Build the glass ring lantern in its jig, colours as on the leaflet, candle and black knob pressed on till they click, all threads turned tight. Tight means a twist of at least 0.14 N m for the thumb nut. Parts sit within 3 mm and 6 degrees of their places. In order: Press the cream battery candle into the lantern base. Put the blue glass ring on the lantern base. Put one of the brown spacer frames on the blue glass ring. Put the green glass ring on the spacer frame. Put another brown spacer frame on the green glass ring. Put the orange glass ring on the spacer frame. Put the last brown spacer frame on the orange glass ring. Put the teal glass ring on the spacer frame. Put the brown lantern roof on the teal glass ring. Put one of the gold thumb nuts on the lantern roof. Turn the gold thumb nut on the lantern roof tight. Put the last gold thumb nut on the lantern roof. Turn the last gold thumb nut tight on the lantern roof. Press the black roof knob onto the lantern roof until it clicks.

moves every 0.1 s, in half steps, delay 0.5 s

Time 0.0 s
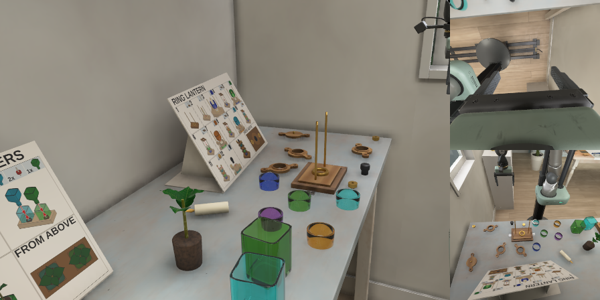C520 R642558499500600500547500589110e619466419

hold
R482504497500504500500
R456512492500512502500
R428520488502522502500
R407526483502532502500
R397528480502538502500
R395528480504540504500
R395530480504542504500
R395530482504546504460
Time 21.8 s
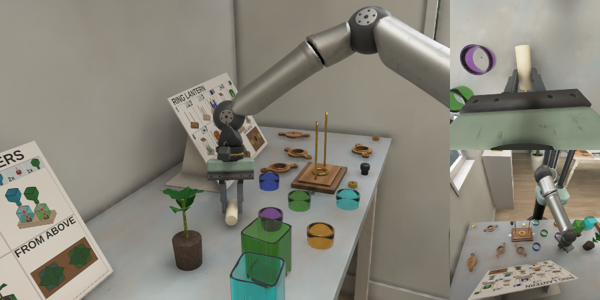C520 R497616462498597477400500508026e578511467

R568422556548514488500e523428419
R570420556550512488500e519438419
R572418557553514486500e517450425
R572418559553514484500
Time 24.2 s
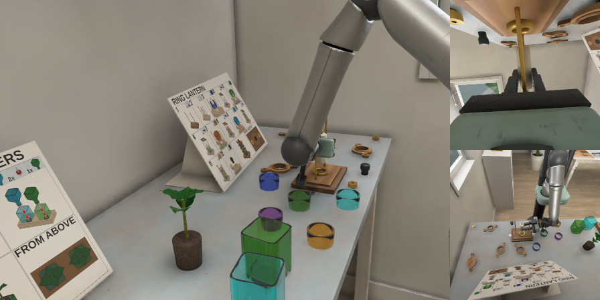C520 R563597513546526585412500547026e571500453

R498502498
R498506498
R498510498
R500512498
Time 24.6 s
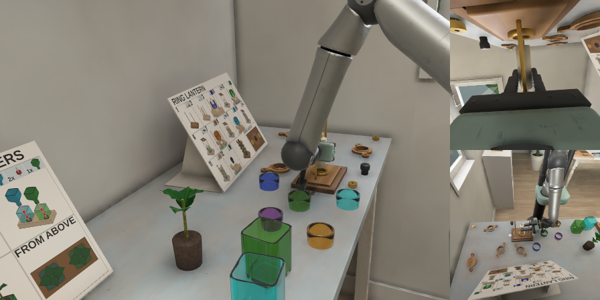C520 R563598513546526585412500547026e571500453

R500512500
R500510500
R500510500
R500510500
R500512500
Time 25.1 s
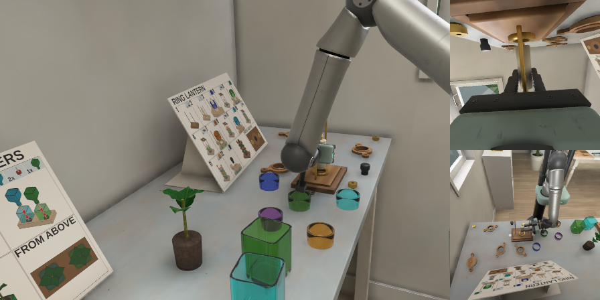C520 R563600512546526585412500547026e570502454

R500512500
R500510500
R500514500
R500520500
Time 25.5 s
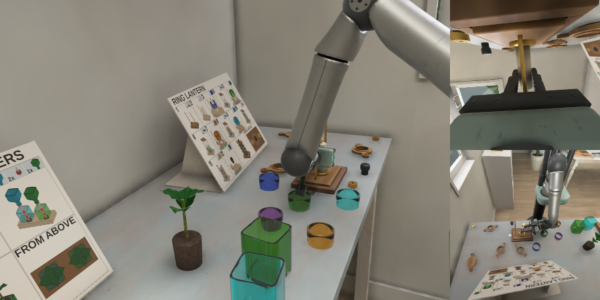C520 R563603512546526585412500547026e569504454

R500524502
R500500502500500500500
R500502500498500502500
R500502500
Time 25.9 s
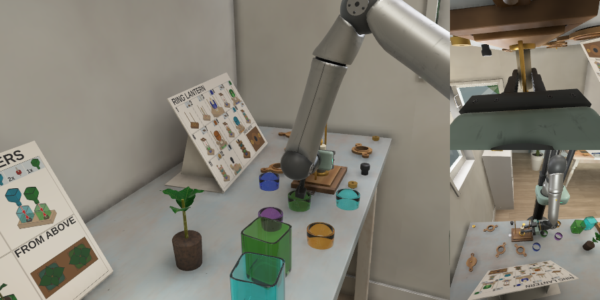C520 R563604512546525585412500547026e568505455

hold
hold
hold
R500502500498500500520
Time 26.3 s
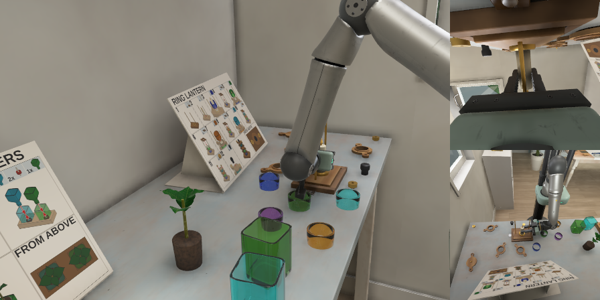C520 R563604512546525585412500547026e568505455

hold
hold
hold
hold
hold
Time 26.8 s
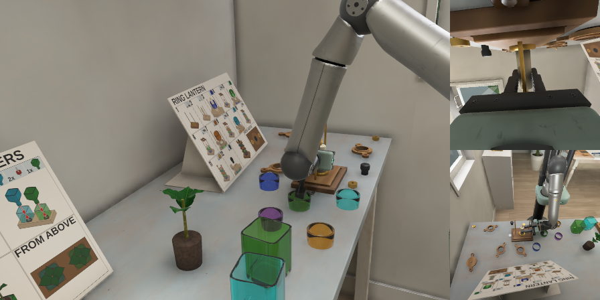C520 R563604512546525585412500547032e568505455

R500472500498500502500
R500442498494502504500
R500418496482506511500
R496408496471510517532e584406455
R490402494465514521500
R480406493459516525500
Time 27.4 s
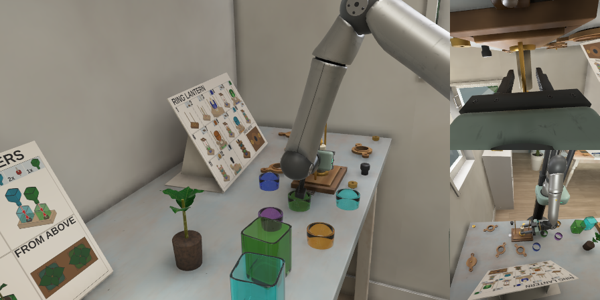C520 R563604512546526585412500547046e569502454

R460414489457516531500
R440430486457516533500
R417476483457516535500
R403524483457516537500
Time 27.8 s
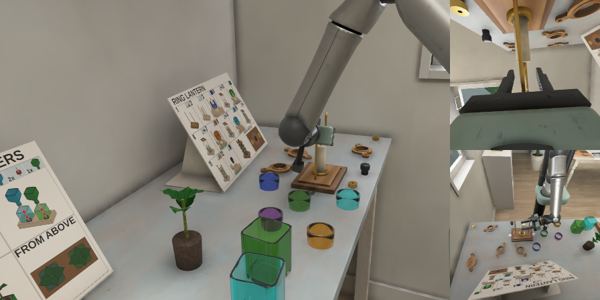C520 R562588512547540579414500551052e580488447

R403562483459516537500e484548567
R413580483461516537500e487556574
R428594486463516537500e494558570
R442604486467516535500e500560568
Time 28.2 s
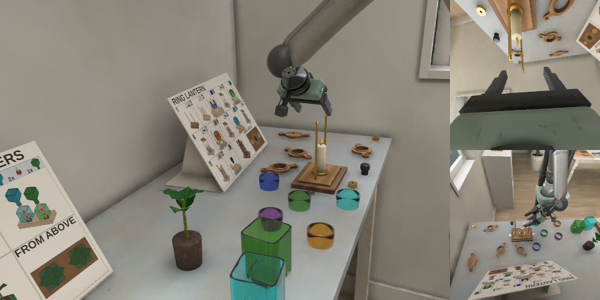C520 R552568509541575552422500562078e593478440

R460610489471514531500
R476608491477512527500
R488586494485508518500
R498562496
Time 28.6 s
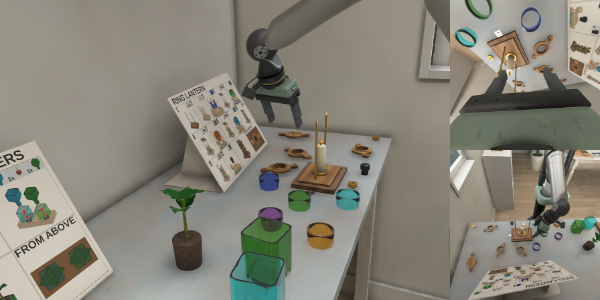C520 R532581505522595522430500571078e591489454

R502536498
R502516500
hold
R500502500
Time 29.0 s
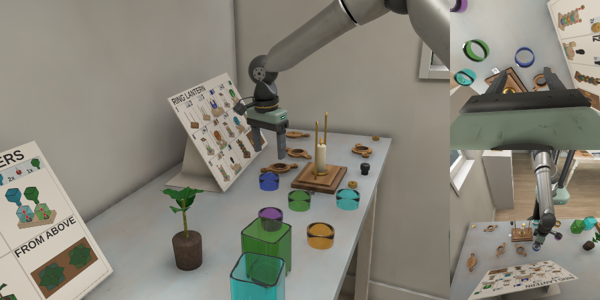C520 R523603502502600501437500578078e592500466

hold
hold
R500518500
R500532500
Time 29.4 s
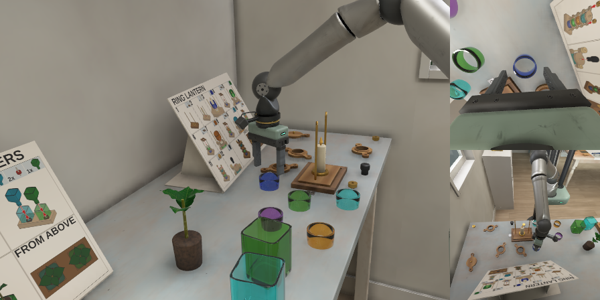C520 R523609502501600500438500578078e591502467

R500528500
R502516500
R500510500
R500506500
R500502500
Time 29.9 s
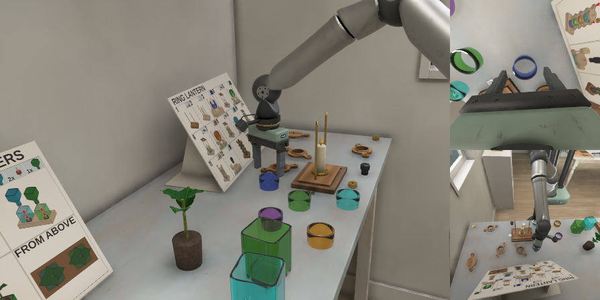C520 R523612502501600500438500578078e591503467

hold
R500500500500500502475
hold
hold
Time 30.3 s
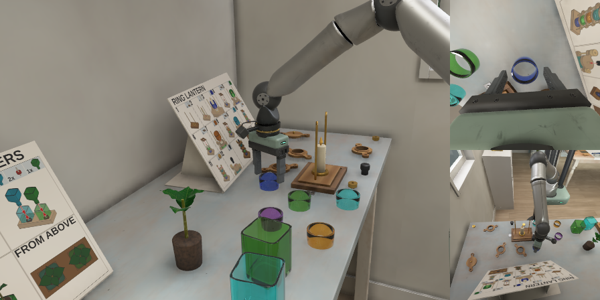C520 R523615502501600500438500578078e589505468

hold
hold
R500500500500500500496
hold
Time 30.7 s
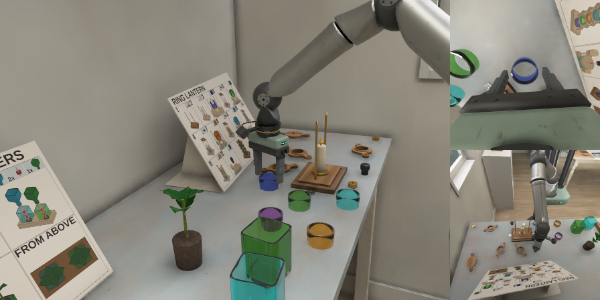C520 R523616502500600500438500578057e590505469

hold
R500478500
R502454500
R512428500500504500500
R522412505500506498500
R532402507500508500500e541452473
R542404509498510500500e547452472
R550406510498510500500e547454468
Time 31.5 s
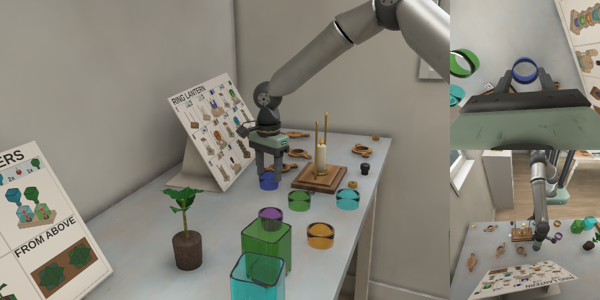C520 R523612502500600500437500578057e591502467

R552408510500510500500
R560412512500512500500
R564414512500512500500
R568420514500510498500
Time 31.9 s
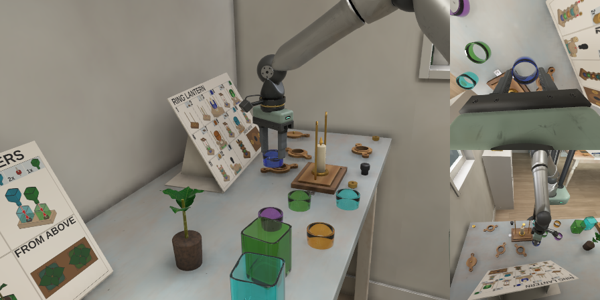C520 R529593503500600501442499581057e600492461

R572432514498510498500
R572470514498510500500
R564516512500510500500
R544560510500508500500
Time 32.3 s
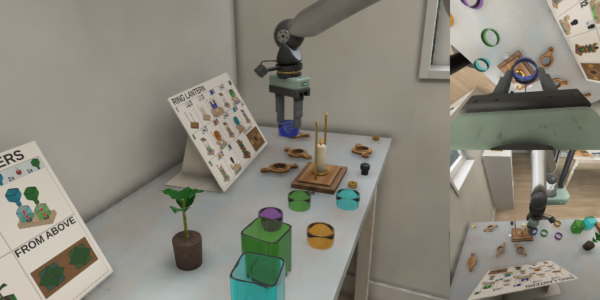C520 R541573506499600500449499586057e609482452

R524586505500506498500
R510578502500504498500
R500552500500502500500e503516522
R500528500
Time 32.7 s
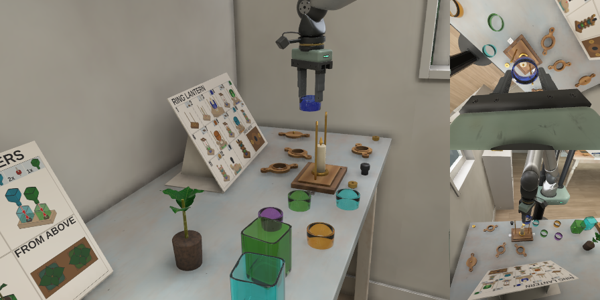C520 R557563509500600500456500590057e616477446

R500512500
hold
R500502500
hold
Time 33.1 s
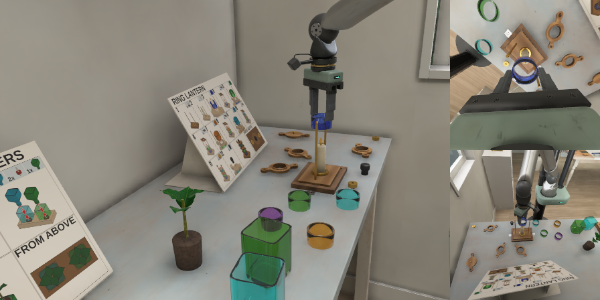C520 R561579510500600500459500591057e617481451

R500500500
hold
hold
R500524500
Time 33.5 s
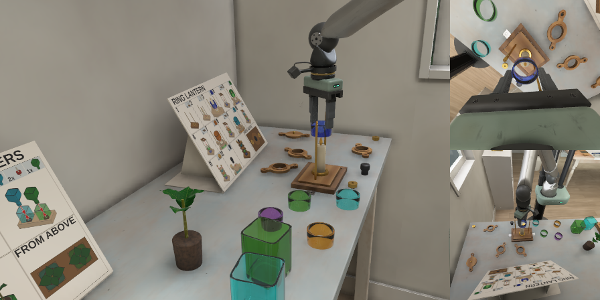C520 R561581510500600500459500591057e617481452

R500552500502502502500
R500572502
R500580500500500500500
R500582500
R500576500
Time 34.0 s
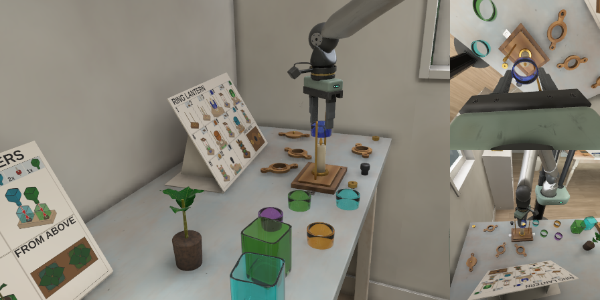C520 R561583510500600500459500591057e617482453

R500556500
R500536500
R500524500
R500518500
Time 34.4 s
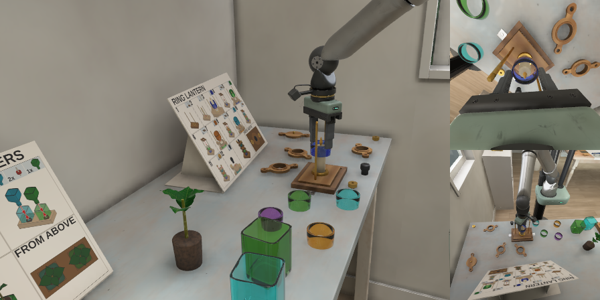C520 R561600510500600500460500592057e614488460

R500508500
hold
hold
R500502500500500500513
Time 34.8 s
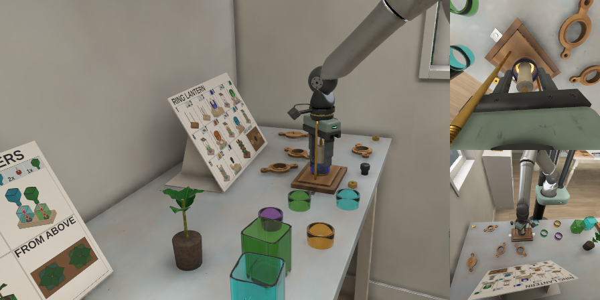C520 R561610510500600500460500592057e612492464

R500500500
hold
hold
hold
hold
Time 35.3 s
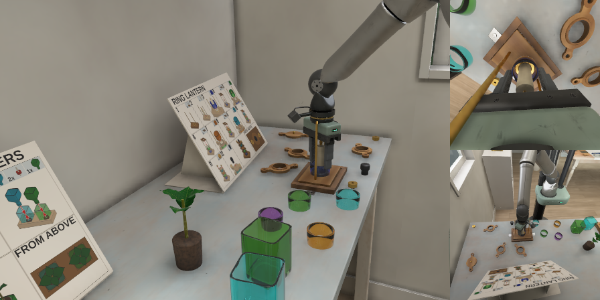C520 R561611510500600500460500592062e612493464

hold
R500472500
R500444500
R500420500
R500412502e519466467
R490424506500504500500e511476476
